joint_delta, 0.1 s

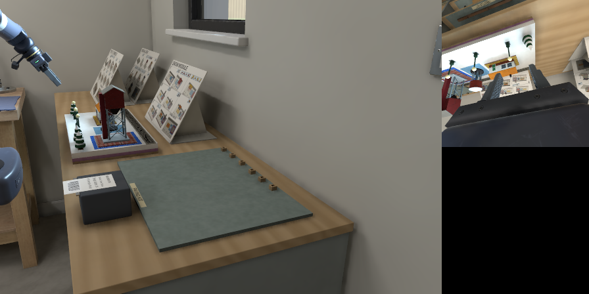R joints -77 45 62 -36 69 89, 307 535 197, 56 -1 -83, 0 100 -1, 59. Torso joints 512. Base. Camera 303 -1121 452, 39 86 -33, 91 -40 1

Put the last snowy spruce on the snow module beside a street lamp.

done
